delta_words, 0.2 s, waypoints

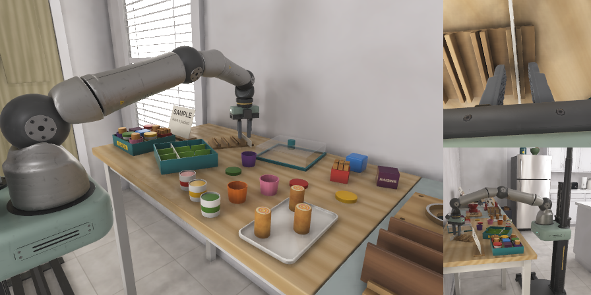R 91 304 1079, 1 100 0, 97 -1 24, 28. Base. Camera 339, 0 31 95, 100 1 0

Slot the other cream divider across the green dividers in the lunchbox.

R right 0 tipaway 0 close 28 B500500500
